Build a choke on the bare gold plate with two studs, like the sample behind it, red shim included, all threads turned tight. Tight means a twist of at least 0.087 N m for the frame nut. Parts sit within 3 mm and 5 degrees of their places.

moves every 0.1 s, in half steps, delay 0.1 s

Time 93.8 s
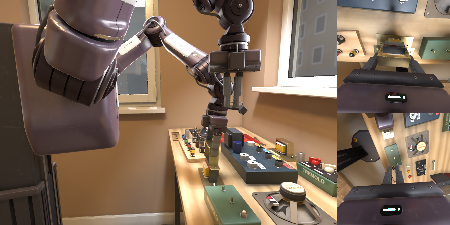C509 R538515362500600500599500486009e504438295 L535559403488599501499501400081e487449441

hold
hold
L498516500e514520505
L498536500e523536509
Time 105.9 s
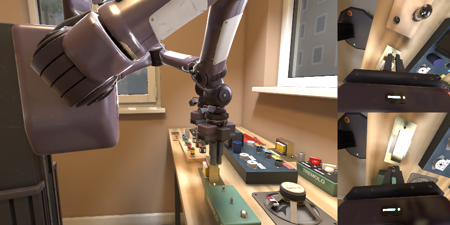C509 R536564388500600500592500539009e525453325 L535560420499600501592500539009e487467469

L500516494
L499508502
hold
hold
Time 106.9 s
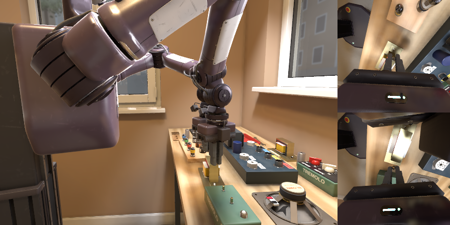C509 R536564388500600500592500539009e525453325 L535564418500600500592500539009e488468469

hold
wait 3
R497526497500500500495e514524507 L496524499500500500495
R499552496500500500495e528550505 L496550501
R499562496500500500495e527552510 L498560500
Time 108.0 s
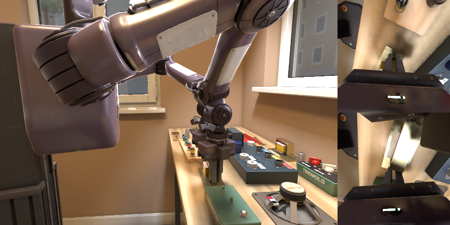C509 R536579388500600500592500539009e532466326 L535578418500600500592500539009e491476468

hold
hold
L500498500
hold
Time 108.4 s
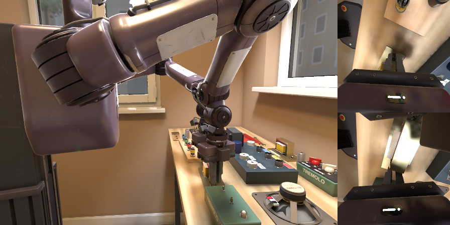C509 R536579388500600500592500539009e532467326 L535579418500600500592500539009e491476468

hold
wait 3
R498504500 L498504500
R496508501 L498510500
R498510500 L498512499
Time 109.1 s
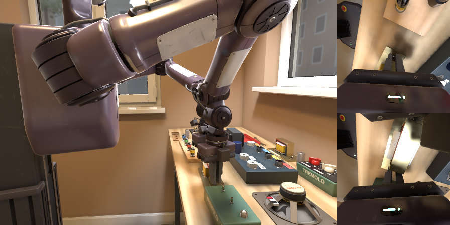C509 R536580388500600500592500539009e533468327 L535580418500600500592500539009e491477468

R498508499 L498508499
R498504499 L498504500
hold
L498504500502500500500
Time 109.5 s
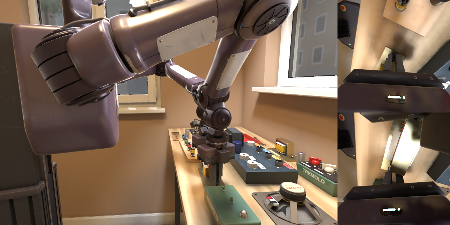C509 R536581388500600500592500539009e533468327 L535581418500600500592500539009e491477468

hold
hold
R496504499500528500500 L498504500500528500500
R496504499500558500500 L500504500500558500500
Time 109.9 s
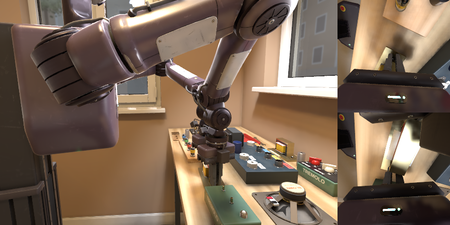C509 R536581388500600500595500531009e533469326 L535581418500600500595500531009e492477468

R494504500500578500500 L502504500500580500500e504480483
R494504500500588500500 L502502500500590500500
R494502501500578500500e505518497 L502502500500580500500
R496500501500560500500 L500500500500560500500
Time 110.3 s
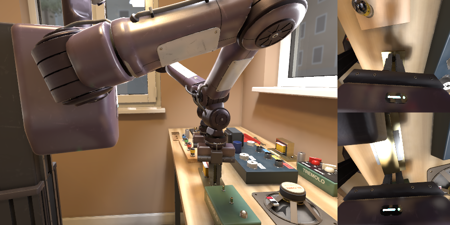C509 R535581388500600500596500473009e534473324 L536581418500600500596500472009e492472465

R496500501500534500500 L498500500500534500500
hold
hold
R498500500500500500510 L498500500500500500510
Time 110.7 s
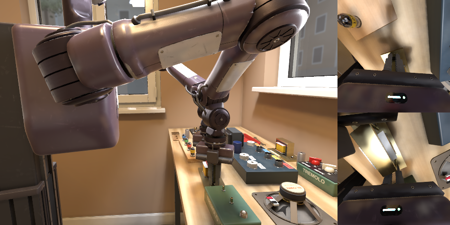C509 R535581388500600500591500459009e535474324 L536581418500600500591500458009e492471464

R498500500500498500506 L498500500500498500506
R498502499500496500500 L498502500500494500500
R498504499500486500500 L496504501500484500500
R500504498500446500500 L496504501500444500500e502518508
R503500497500404500500 L494502501500404500500
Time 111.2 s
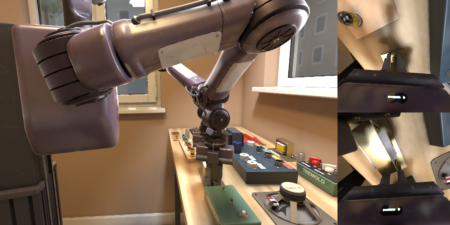C509 R535581388500600500595500469016e534473324 L536581419500600500595500469015e492473465

R504500499500386500500e492472517 L490500501500386500500e500532516
R502500501500390500500 L492498500500392500500e500528515
R502498500500432500500 L494498500500432500500
R500498500500476500500
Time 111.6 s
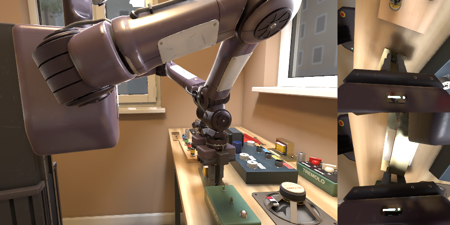C509 R536582388500600500589500545015e533468327 L535582419500600500589500545015e491478469

hold
L500500498500500500500
R498498499500502500485 L498500500500500500485
hold
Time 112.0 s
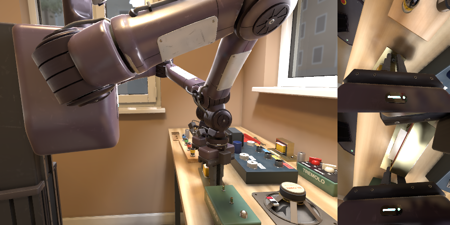C509 R536582387500600500587500549015e533468327 L535582418500600500587500549015e491479469

R498498500500502500500 L498498499500504500500
R496500499500516500500 L500498498500518500500
R496500499502538500500 L500498500500538500500
R494500500500572500500 L502498501500570500500
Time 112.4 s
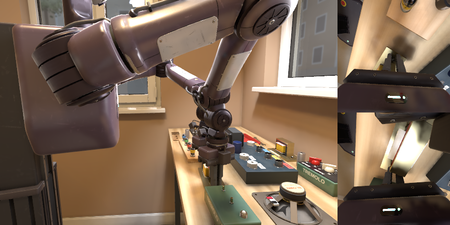C509 R536582387500600500591500540009e533469326 L535582418500600500592500540009e492478468

R492500500500602500500e508526492 L504498501500600500500e505472478
R492500500500614500500e508526490 L504498499500614500500
R492500502500610500500e508528490 L504498499500610498500
R494498501500568500500 L502498500500568498500
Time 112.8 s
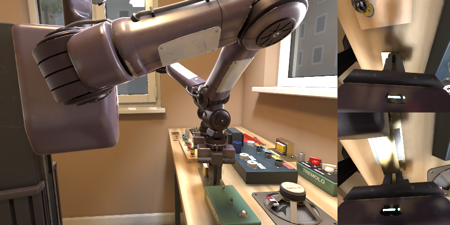C509 R535582387500600500594500467009e535475323 L536582418500600500594500467009e492471463

R498498500500524500500 L500498500500524500500
L498498500
hold
R498498500500500500510 L498498500500500500510
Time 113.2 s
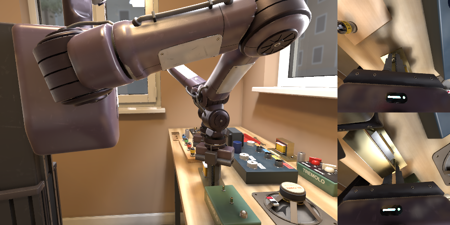C509 R534582387500600500586500449009e535476323 L537582418500600500586500449009e492471463

R498498500500500500506 L498498500500500500506
R498498500500496500500 L498498500502496500500
R500498500502482500500 L498498500502482500500
R500500498500462500500 L496498499500462498500
R501500498500428500500e495482514 L492500502500428498500
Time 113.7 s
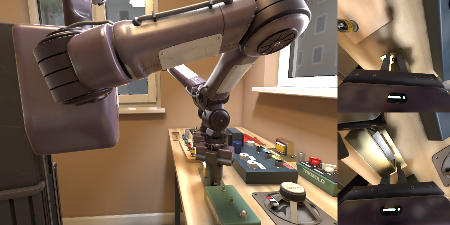C509 R535581387500600500590500457015e535475323 L537582418500600501590500457017e492472464

R502498500500398500500 L490500502500398500500
R504498501500386500500 L490500501500386500500e500532516
R504498501500392500500 L494498500500392500500e500528515
R502498500500432500500 L496498499500432500500
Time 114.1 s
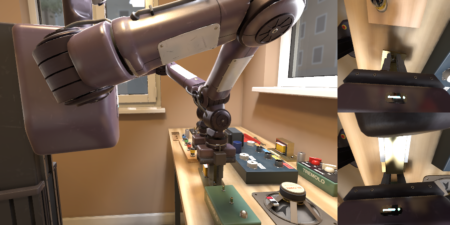C509 R536582387500600500595500530015e533469326 L535582419500600501595500530015e492478468

R498498500500476500500 L496500499500476500500
L498500499
hold
R498500499500500498485 L498498500500500500485
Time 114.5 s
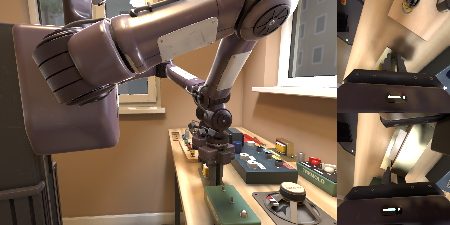C509 R536581388500600500587500549015e533468327 L535582418500600500587500549015e492479469

hold
R498500499500504500500 L498498500500504500500
R498498499500518500500 L500498500500518500500
R498498499500538500500 L500498500500538500500
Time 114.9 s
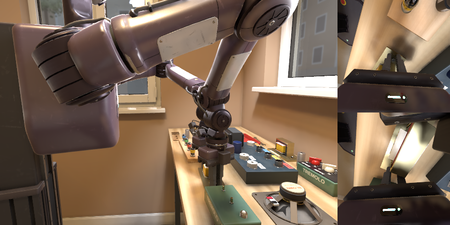C509 R536582387500600499590500544010e533469327 L535582419500600500590500544009e492479468

R493498498502572500500e506516490 L502500500500572500500e502480485
R491498498502602500500 L504500499500602500500
R492498500500614500500 L504498499500614500500
R492498500500608500500e506528492 L503498497500608500500e504470474
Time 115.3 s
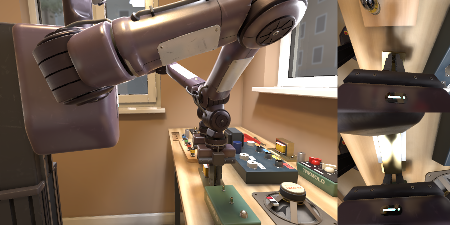C509 R535582387500600500597500476009e535474324 L536582419500600500597500477009e492473465

R494498501500568500500e503514497 L501498498500568500500
hold
hold
R498498499500500500500
